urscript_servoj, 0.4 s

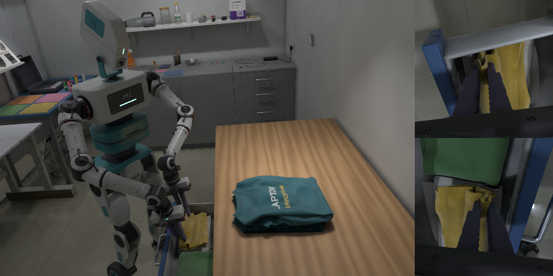R joints 62 29 -82 55 -96 59 78, 588 -199 745, 11 24 -96, -81 -54 -23, 11. L joints 68 -7 -105 61 59 -67 24, 500 -70 745, 27 2 -96, 79 56 24, 12. Torso joints 400. Base. Camera 1357 -878 1697, -58 68 -44, 79 61 -9
servoj([1.0847, 0.5087, -1.4360, 0.9676, -1.6729, 1.0369, 1.3610]) # right
rq_move(234) # right
servoj([1.1819, -0.1153, -1.8250, 1.0670, 1.0227, -1.1718, 0.4181]) # left
rq_move(231) # left
set_torso([0.400])
set_base([0.000, 0.000, 0.0000])

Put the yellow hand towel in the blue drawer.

servoj([1.0937, 0.3686, -1.4558, 0.7345, -1.6554, 1.1124, 1.2863]) # right
rq_move(242) # right
servoj([1.1274, -0.1038, -1.7732, 0.9675, 1.1073, -1.0977, 0.2724]) # left
rq_move(242) # left
